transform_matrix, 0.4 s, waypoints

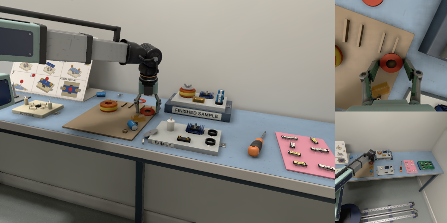R 433 556 24, -7 17 -98, 94 35 0, 66. Base. Camera 734 -294 388, -23 90 -38, 96 27 6
matrix: -0.346 0.936 -0.068 0.433 0.920 0.353 0.173 0.556 0.186 -0.003 -0.983 0.024; gripper: 0.066
base: 0.000 0.000 0.000

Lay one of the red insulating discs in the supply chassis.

matrix: -0.346 0.936 -0.067 0.432 0.920 0.352 0.173 0.556 0.186 -0.002 -0.983 0.023; gripper: 0.052
